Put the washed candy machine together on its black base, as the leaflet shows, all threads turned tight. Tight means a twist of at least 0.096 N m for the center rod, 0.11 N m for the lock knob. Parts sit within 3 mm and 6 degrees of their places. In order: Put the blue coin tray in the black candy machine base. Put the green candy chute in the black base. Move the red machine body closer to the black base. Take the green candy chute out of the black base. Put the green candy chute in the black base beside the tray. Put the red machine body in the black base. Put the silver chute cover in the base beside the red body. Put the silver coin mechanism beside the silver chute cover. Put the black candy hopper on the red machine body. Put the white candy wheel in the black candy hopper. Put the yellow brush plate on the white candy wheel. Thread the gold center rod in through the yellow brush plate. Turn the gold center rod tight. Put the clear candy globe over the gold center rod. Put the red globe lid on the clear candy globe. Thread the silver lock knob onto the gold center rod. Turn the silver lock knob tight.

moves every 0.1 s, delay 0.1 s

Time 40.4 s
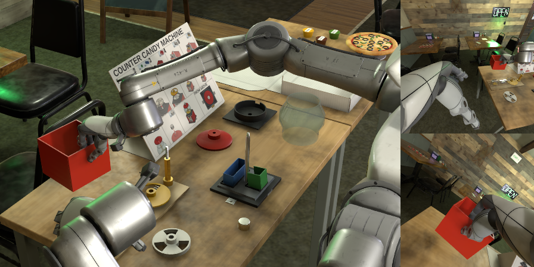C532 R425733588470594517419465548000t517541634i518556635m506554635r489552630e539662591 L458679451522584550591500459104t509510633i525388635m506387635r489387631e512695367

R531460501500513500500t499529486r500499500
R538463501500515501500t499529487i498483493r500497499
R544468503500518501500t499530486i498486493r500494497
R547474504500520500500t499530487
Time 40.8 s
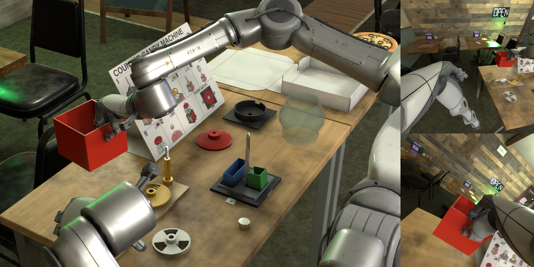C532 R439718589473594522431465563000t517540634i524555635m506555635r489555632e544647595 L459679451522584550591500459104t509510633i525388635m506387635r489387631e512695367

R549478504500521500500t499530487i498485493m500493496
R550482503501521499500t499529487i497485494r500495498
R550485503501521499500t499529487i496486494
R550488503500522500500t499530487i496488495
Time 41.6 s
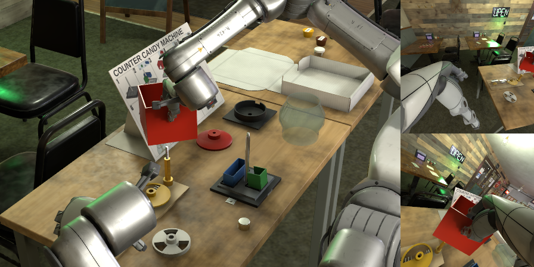C532 R481707593489594533480465592000t517540634i526555635m507555635r488555632e554629598 L459679451522584550591500459104t509510633i525388635m506387635r489387631e512695367

R552499504501523500500t498530487i496487494e504487493
R553499504501523499500t498530487i496486494e505477484
R552498504501523499500t498529487i497484493e506475482
R548500504501521499500t498529487e505486491
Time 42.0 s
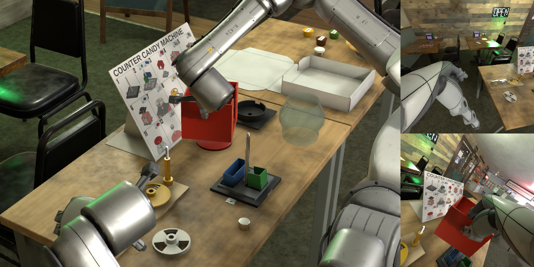C532 R503707595499594535511466593000t517540634i525556636m507555635r489554631e558623597 L459679451522584550591500459104t509510633i525388635m506387635r489387631e512695367

R543505504501519499500t498529487i496485494m499493497e503498502
R532514503500514499500t498529487i495488495e497509506
R522523503500509499500t498530487e491515505
R512530501501505499500t498529487i495486494e485521501
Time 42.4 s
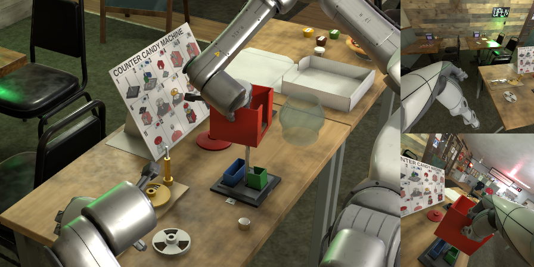C532 R519712597506594534533466588000t517540634i527556636m507555635r489555631e561620597 L459679451522584550591500459104t509510633i525388635m506387635r489387631e512695367

R505534500501502499500t498529487e481525499
R501536500t498529487i496485493e480527498
R501536500t498529487i496485493e481528498
R502537500t498529487e482529497
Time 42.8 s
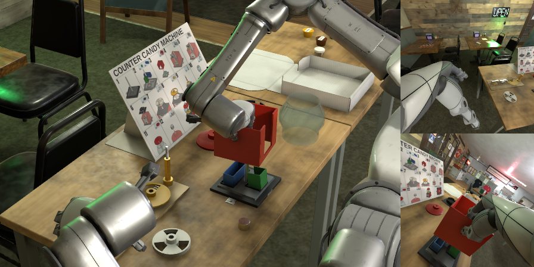C532 R520727597508594534535465587000t517540634i527555635m507555635r489555631e554629598 L459679451522584550591500459104t509510633i525388635m506387635r489387631e512695367

R502536500t498530487i495488495r500494497e484529498
R502532500t498530487e486527498
R502528500t498530487i495487494e488523497
R502520499t498529487i495485493e491517497
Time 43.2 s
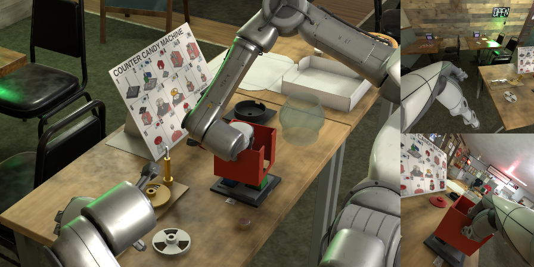C532 R521743597508594534535465587000t517540634i526556636m507555635r488555631e548641597 L459679451522584550591500459104t509510633i525388635m506387635r489387631e512695367

R501511499t498529487e494511497
R501503500t498529487i496484493e497506498
Rt498529487e498502498
Rt498529487i497483492
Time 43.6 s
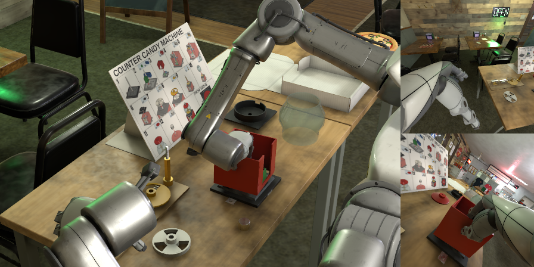C532 R520748597508594534535465587000t517540634i522556636m507555635r488554631e546646597 L459679451522584550591500459104t509510633i525388635m506387635r489387631e512695367

R502498500t498529487i499481491
R502499500501500499500t497529487i500480491r500498499
R501499500501501499500t497529487i499481491
R501499500501502499500t497529487i496487494
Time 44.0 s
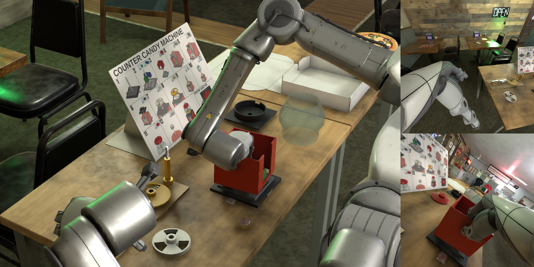C532 R521748597509594534535465587000t517540634i526555635m507555635r488555631e546646597 L459679451522584550591500459104t509510633i525388635m506387635r489387631e512695367

R501500500502502499500t497530487i496488495r501494497
R501502500502502498500t497529487i496487494
R501502500502503498500t497529487i497486494
R501502500502503499500t497529487i497484493
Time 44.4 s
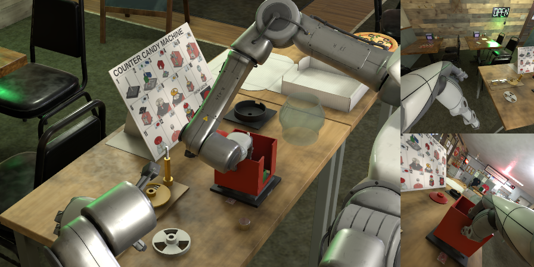C532 R521749597512593535537463585000t517540634i524556635m507555635r489554631e545648596 L459679451522584550591500459104t509510633i525388635m506387635r489387631e512695367

R501501500502503499500t497529487
R501500500t497529487i496486493
Rt497529487
Rt497529487i497485493
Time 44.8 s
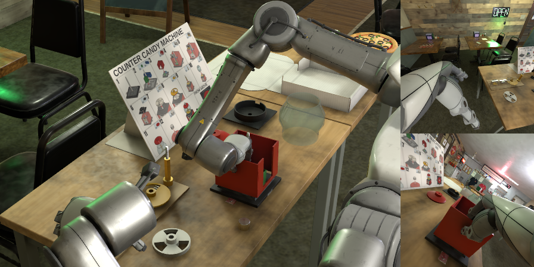C532 R520750597514592536540462583000t517540634i525556635m507555635r489554631e543650595 L459679451522584550591500459104t509510633i525388635m506387635r489387631e512695367

Rt497529487
Rt497529487
Rt497529487i496487494
R501499500501501500500t497529487i495487495
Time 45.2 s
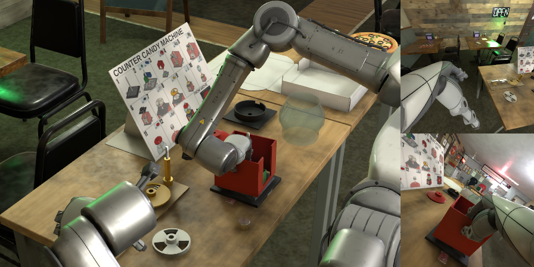C532 R520750597514592536540462583000t517540634i527555635m507555636r489555631e543650595 L459679451522584550591500459104t509510633i525388635m506387635r489387631e512695367

Rt497529487
R502500500502501500500t497529487
R502500500503502500500t497528487i496484493
R501501499t497528487
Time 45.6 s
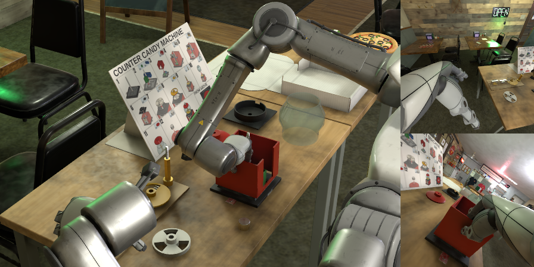C532 R521751597514592537541461582000t517540634i525556636m507555635r489554631e543651595 L459679451522584550591500459104t509510633i525388635m506387635r489387631e512695367

R501502499t497529487
R501503500t496528487i498483492
R501503501t496529488i498482492
R501504501t496528487i498483492r499497498
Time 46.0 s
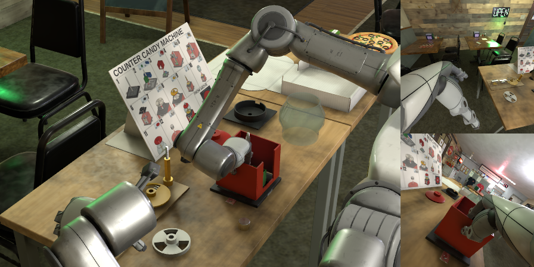C532 R520752597514591538542460581000t517540634i524556636m507554635r489553630e542652594 L459679451522584550591500459104t509510633i525388635m506387635r489387631e512695367

R501505500t496528488i497485493
R501505501t496528488i495486494
Rt496528488i493488495
Rt496527488i494486494
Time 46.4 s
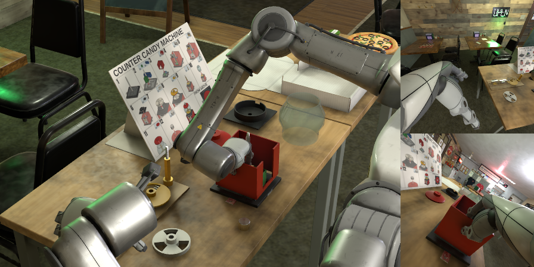C532 R520752597514591538543460581000t517541633i526557636m507555635r488555630e542653594 L459679451522584550591500459104t509510633i525388635m506387635r489387631e512695367

Rt496526489i496482492m499492496r501496498
R502503501t495525489
R502500501t495525489
R502496501t495526489i494484493
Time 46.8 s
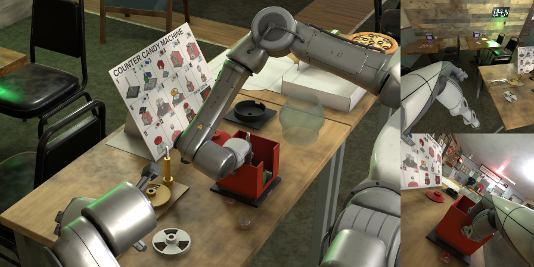C532 R520752597514592538542460581000t517541633i528557636m506555636r489555630e542653594 L459679451522584550591500459104t509510633i525388635m506387635r489387631e512695367

R501490501t495526489
R501486500t495526489
R502489499t495526489i497481492
Rt495526489i497480491
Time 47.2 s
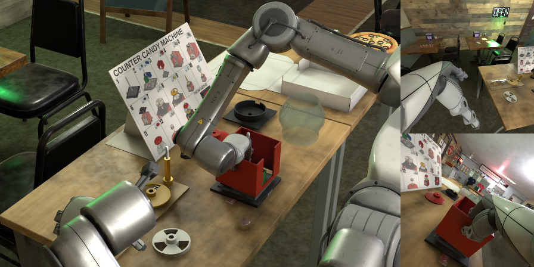C532 R520749597514592537542460581000t517541633i523557636m506555636r489554630e543650595 L459679451522584550591500459104t509510633i525388635m506387635r489387631e512695367

R501501500t495526489
R501503501t495527488r500498499
R501502500t495528488i496486494
Rt495528488i495489495r500494497
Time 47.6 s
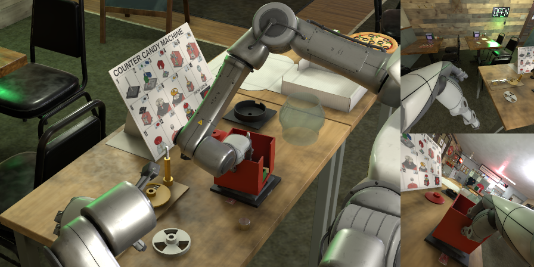C532 R520750597514592537542460581000t517540634i527554635m506555636r489557631e543651595 L459679451522584550591500459104t509510633i525388635m506387635r489387631e512695367

Rt495528488
Rt495528488i495487494
Rt495527488i496485493r500496498
R501498501500501500500t495527488i496483492
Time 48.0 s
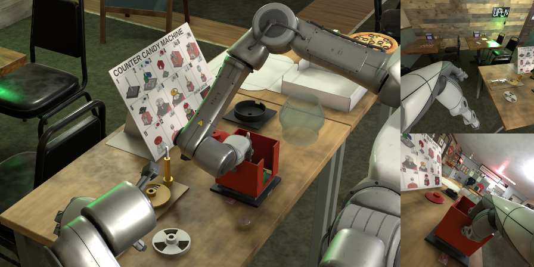C532 R520750597514592537542460581000t517541634i525556636m506555636r489555630e543651595 L459679451522584550591500459104t509510633i525388635m506387635r489387631e512695367

Rt494527488
R502499500500502500500t494527488i496484493
R502499500500503500500t494527488i496485493
R501498501500504501500t494527488m500492495
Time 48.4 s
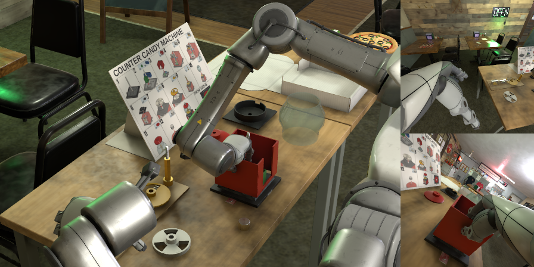C532 R521750597515592536544461581000t517540634i526556635m506555636r488556631e543651595 L459679451522584550591500459104t509510633i525388635m506387635r489387631e512695367

R501498501499504501500t494527488
R502499500499504501500t494527488i495486494
R502499500500503500500t494527488i495487494
R501498500500502500500t494527489
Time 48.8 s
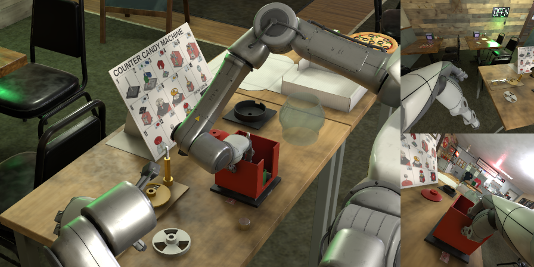C532 R521751597516593533549463579000t517540634i527555635m507555636r488556631e544652597 L459679451522584550591500459104t509510633i525388635m506387635r489387631e512695367

R501498500500502500500t494527488i495485493
Rt494527489
Rt494527489i496484493
Rt494527489
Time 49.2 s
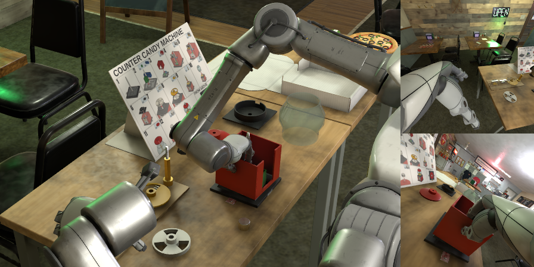C532 R521750597516593532551464578000t517541634i525556635m507555636r488556631e544652597 L459679451522584550591500459104t509510633i525388635m506387635r489387631e512695367

Rt494527489
Rt494527488i494487494
Rt494528488i494489495
R501498500500499500500t494528488i494488494
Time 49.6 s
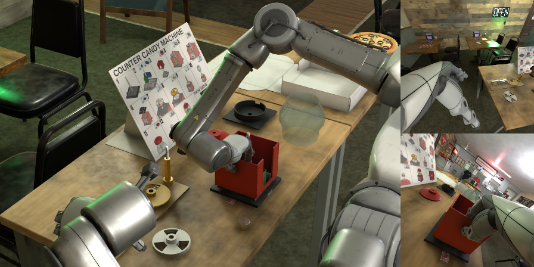C532 R521751597516593532551464578000t517540634i526556635m507555636r488556631e544652597 L459679451522584550591500459104t509510633i525388635m506387635r489387631e512695367

R501498500500497500500t494527489i496484493
R501499500501497499500t494527488i496483492
R501499500501497499500t494527489i496484493
R501499500501497499500t494527488i493488494
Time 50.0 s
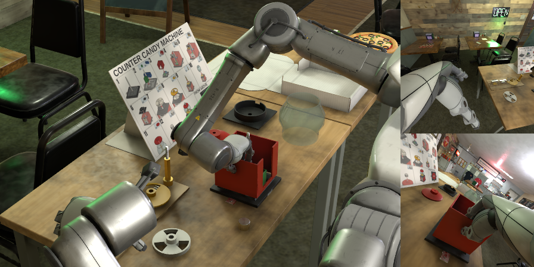C532 R520751597516593533548464580000t517540634i529554635m507555636r488557631e544652597 L459679451522584550591500459104t509510633i525388635m506387635r489387631e512695367

R502500500501497499500t494528488i493489495
R502501500t494527488i495486493
R502502500t494527489i496483492
R501503500t494526489
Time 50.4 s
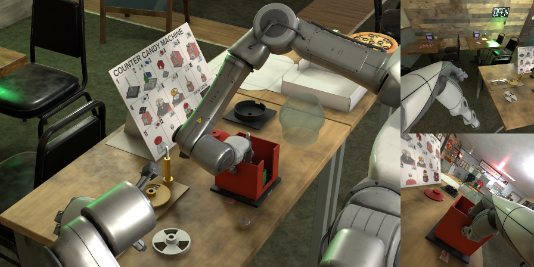C532 R520752597515593533545463581000t517540634i527556635m507555635r488556631e544652597 L459679451522584550591500459104t509510633i525388635m506387635r489387631e512695367

R501503500t494527489i494485494
R501502500t494527489i494486494
R502501500t494527488i494485493
Rt494527488i495484492
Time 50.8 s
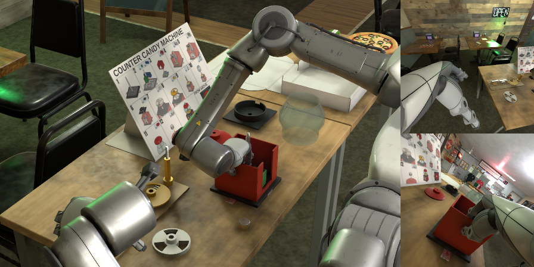C532 R520753597515593534545463581000t517540634i527555636m507555635r488556631e543654597 L459679451522584550591500459104t509510633i525388635m506387635r489387631e512695367

Rt494527489
Rt494527489
Rt494527489
R501498501t494527489
R501496500t494527489
R501490500t494527489
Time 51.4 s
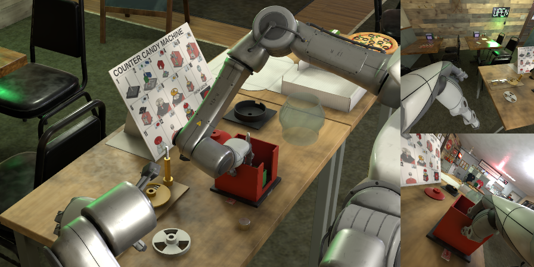C532 R521753597515593534546463581000t517540634i527555635m507555635r488556631e543654597 L459679451522584550591500459104t509510633i525388635m506387635r489387631e512695367

R501483500t494527489
R502473500t494527489
R502464500t494527488
R501457499t494527488
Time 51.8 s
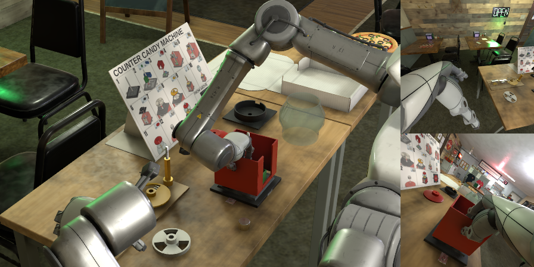C532 R520747597515593533545464581000t517540634i527555635m507555635r488556631e545649597 L459679451522584550591500459104t509510633i525388635m506387635r489387631e512695367

R501453500t494527489e513467498
R501451500t494527489e515466497
R501450500t494527489e516466496
R501451499501499499500t494527489e515460486
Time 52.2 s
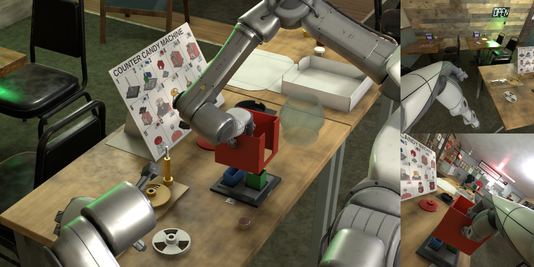C532 R520728597515593533545464581000t517540634i527555635m507555635r488556631e551634598 L459679451522584550591500459104t509510633i525388635m506387635r489387631e512695367

R501453498501497499500t494527489e515461484
R499458494501493500500t494527488e515469487
R496465491501488500500t494527488e513476490
R494476488501482499500t494527488i494484492e510480489
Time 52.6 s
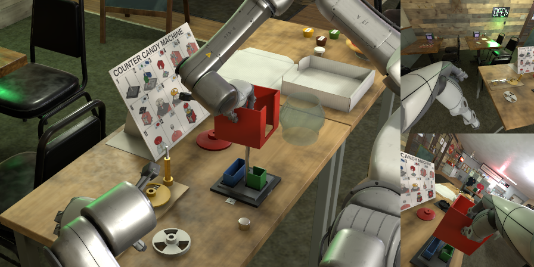C532 R520709596513593534541464584000t517540634i527555635m507555635r488556631e559619593 L459679451522584550591500459104t509510633i525388635m506387635r489387631e512695367

R493484484501477499500t494527488e508483489
R493491482501474500500t494526489e507486491
R493495481501472501500t494527489e507487493
R494498481501471500500t494526489i494483492e508489495
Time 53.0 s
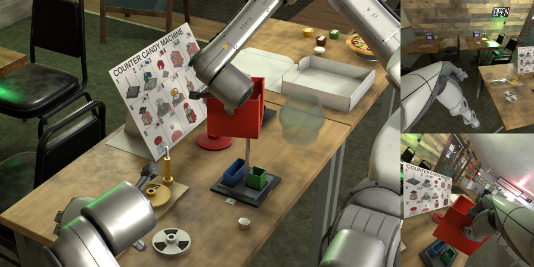C532 R516701590502593536512464592000t517540634i526555635m507555635r488556631e564611590 L459679451522584550591500459104t509510633i525388635m506387635r489387631e512695367

R495499481500471500500t494527489r501495497e509490498
R496501481500472500500t494527489e510492501
R498502481500471501500t494528488i492486493e510494503
R499505482501471501500t494528488e509496506
